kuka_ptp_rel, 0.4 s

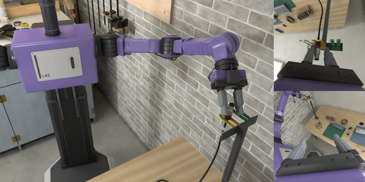R joints 125 60 112 95 93 108 -33, 426 -185 608, 36 66 -66, 84 -54 -8, 94. L joints 101 60 108 59 70 80 143, 690 491 428, 74 -17 -65, 22 98 0, 34. Torso joints 785. Base. Camera 1177 59 929, -78 22 -59, 27 96 1

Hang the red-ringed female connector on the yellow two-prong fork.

R: PTP_REL {A1 0.04, A2 0.02, A3 0.03, A4 0.07, A5 0.01, A6 0.01, A7 0.06}
L: PTP_REL {A1 2.81, A2 4.45, A3 -0.17, A4 5.41, A5 -0.95, A6 3.96, A7 0.39}
L: GRIP(60.1)
